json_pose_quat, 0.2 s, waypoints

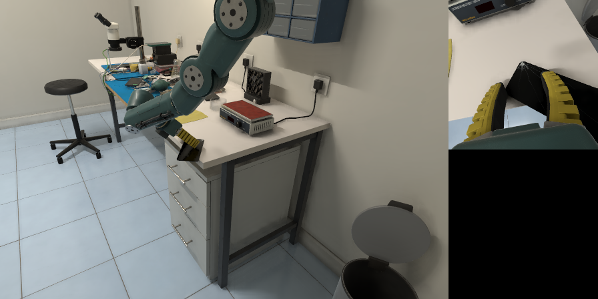R 40 352 764, 71 0 -71, 0 -100 0, 62. Base. Camera -370 -436 1218, 51 71 -49, 82 -56 3
{"arm": {"position": [0.040, 0.352, 0.764], "rotation": [0.002, 0.924, 0.001, 0.382], "gripper": 0.062}, "base": [0.000, 0.000, 0.000]}

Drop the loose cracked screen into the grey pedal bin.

{"arm": {"position": [0.048, 0.348, 0.760], "rotation": [-0.001, 0.924, 0.001, 0.382], "gripper": 0.061}}
